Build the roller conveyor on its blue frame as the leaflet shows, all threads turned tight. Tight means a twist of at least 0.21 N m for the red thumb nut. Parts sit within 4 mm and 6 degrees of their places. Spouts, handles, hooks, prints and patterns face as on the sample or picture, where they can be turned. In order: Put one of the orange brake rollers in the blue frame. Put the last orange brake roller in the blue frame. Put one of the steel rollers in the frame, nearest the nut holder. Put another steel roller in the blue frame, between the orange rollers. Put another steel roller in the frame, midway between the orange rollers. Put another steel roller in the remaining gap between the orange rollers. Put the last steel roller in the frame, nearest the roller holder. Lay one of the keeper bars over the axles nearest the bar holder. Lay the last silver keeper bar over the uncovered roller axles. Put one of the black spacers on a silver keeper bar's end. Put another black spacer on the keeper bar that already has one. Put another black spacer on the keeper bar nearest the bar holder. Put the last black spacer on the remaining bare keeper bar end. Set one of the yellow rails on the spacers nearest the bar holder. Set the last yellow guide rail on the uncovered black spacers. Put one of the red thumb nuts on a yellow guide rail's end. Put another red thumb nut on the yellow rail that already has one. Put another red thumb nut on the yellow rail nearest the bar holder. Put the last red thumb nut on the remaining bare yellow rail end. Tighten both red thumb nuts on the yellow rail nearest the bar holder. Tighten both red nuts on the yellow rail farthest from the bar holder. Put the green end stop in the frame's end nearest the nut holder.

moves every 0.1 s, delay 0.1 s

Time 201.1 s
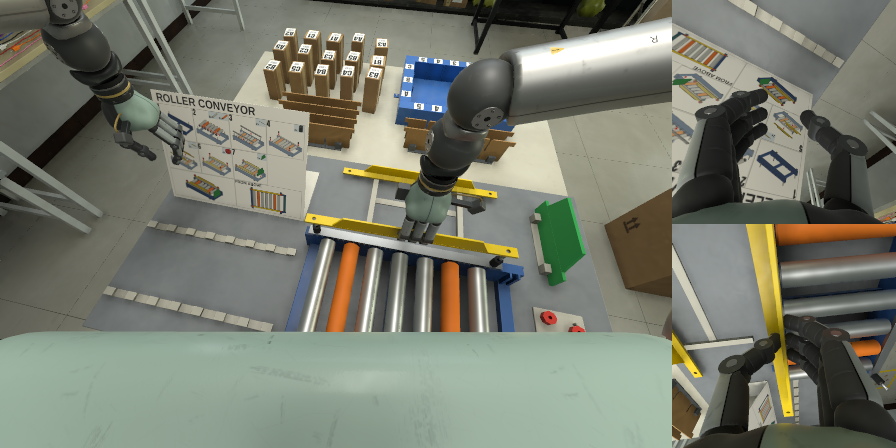C559 R545628324498600491479491403000t500490645i523507646m500507647r477508646e610524312 L402614368500600502402500480038t500529645i523473647m500473647r477473646e384522298 E500560

hold
hold
hold
R501500499501500500500
R501501499502501500500
R502501498502501500500
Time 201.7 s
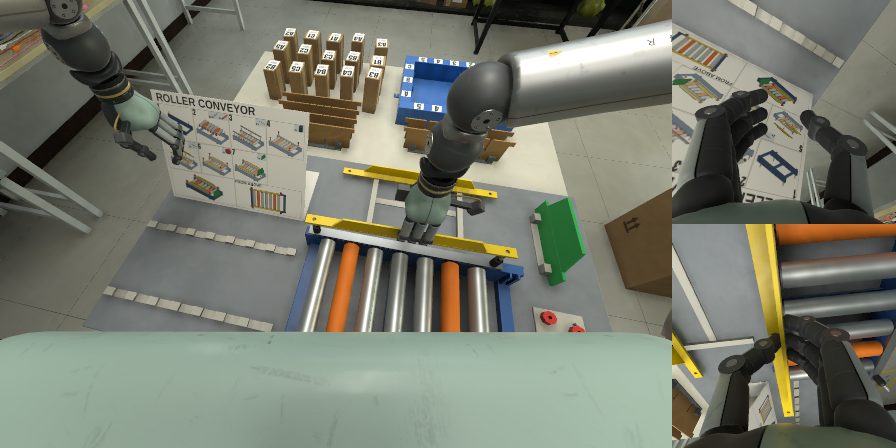C559 R545629324498600492479492403000t500490645i523507646m500507647r477508646e610525312 L402614368500600502402500480038t500529645i523473647m500473647r477473646e384522298 E500560

R502501498
R501503499501501500500
R500504499
R500504499
R500504499
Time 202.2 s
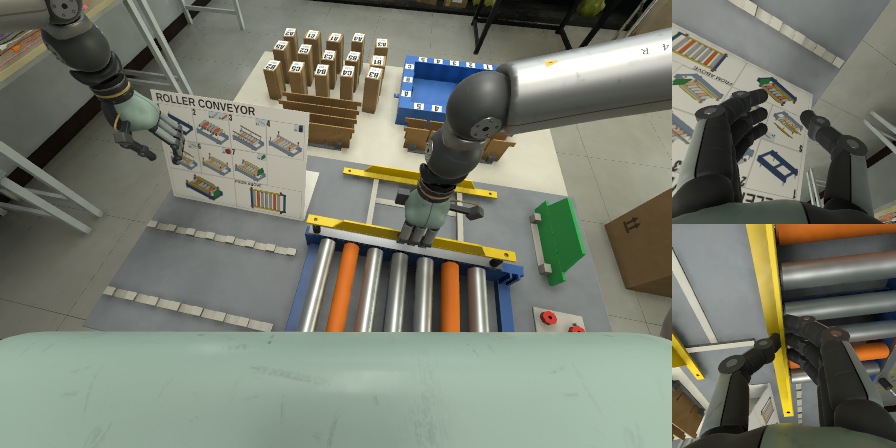C559 R545631324498600494477494403000t500490645i523507646m500507647r477508646e610526312 L402614368500600502402500480038t500529645i523473647m500473647r477473646e384522298 E500560

R501504499
R501504500
R501504500
R500504499
R500504499
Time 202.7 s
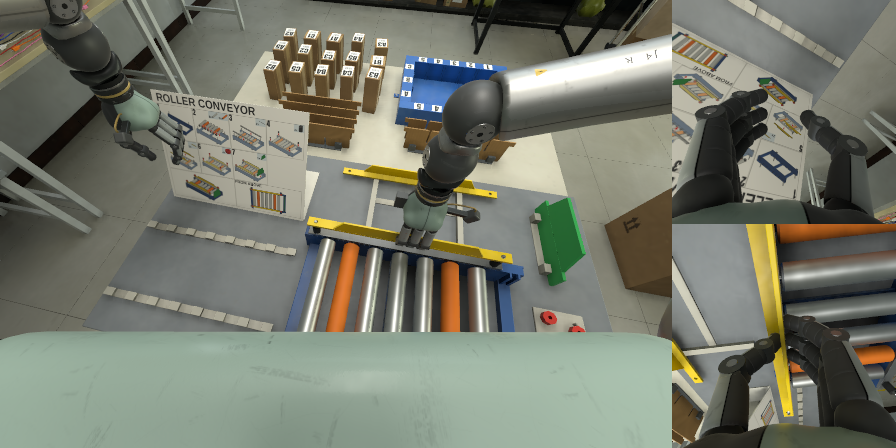C559 R545635324498600494477494403000t500490645i523507646m500507647r477508646e610528313 L402614368500600502402500480038t500529645i523473647m500473647r477473646e384522298 E500560

R501504499
R501503498
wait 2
R500499499
Rt500520490m500487494
hold
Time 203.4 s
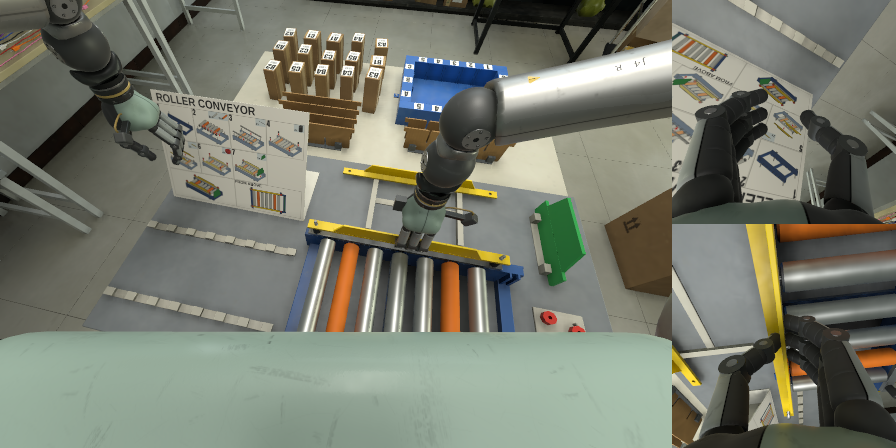C559 R545637324498600494477494403000t500490645i523507646m500507647r477508646e609530314 L402614368500600502402500480038t500529645i523473647m500473647r477473646e384522298 E500560

hold
R501500499t500510495i500493497m500493497r500494497
Rt500501500i500499500m500500501r500500501
Rt500499500i500501500m500501500r500501500
R501498499
Rt500499499i500501499m500501499r500501499
